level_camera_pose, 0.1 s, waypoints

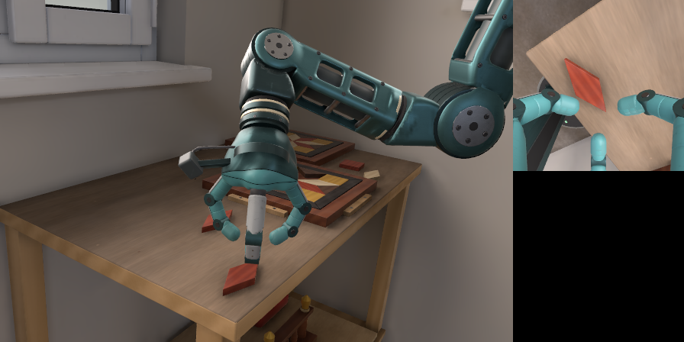R 19 273 525, 0 100 1, 4 -1 100, 47, tips 0 -32 137, 28 16 137, -28 16 137. Base. Camera 308, 3 30 95, 100 -8 0
R505568381500600501504499600047t500500500i500500500m500500500 B500500500

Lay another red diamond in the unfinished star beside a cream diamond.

R502570376500600500498500600047t500501500i499499500
